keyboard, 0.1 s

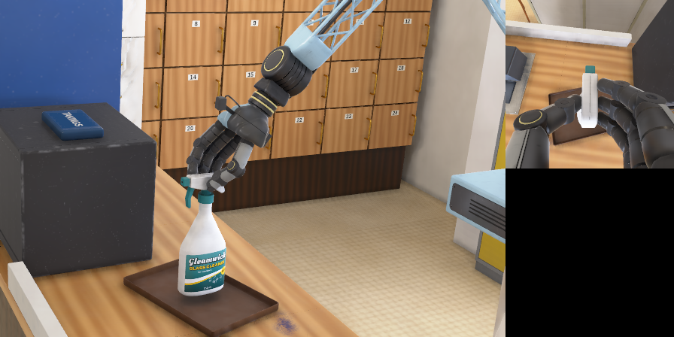R -44 605 1666, -53 80 -29, -51 -2 86, 18, tips 0 -22 175, 30 19 178, 0 19 178, -30 20 178. Camera 888, 3 33 94, 100 -8 0

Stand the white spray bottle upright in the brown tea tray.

> x15
